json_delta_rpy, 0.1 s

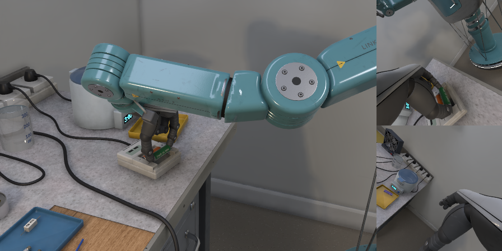R 538 -10 320, 0 0 -100, 100 0 0, 96, tips 15 -12 123, 21 106 124, 4 106 125. L 569 364 46, 5 -7 -100, 23 97 -5, 28, tips 15 -17 124, 15 -76 126, 6 -45 63. Camera 247 1004 460, 34 -82 -46, -93 -38 -1

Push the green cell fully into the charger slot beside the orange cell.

{"right": {"position": {"x": 0.0, "y": 0.1, "z": 0.0}}, "left": {"position": {"x": -0.2, "y": 0.5, "z": -0.8}, "grip": 0.14}}
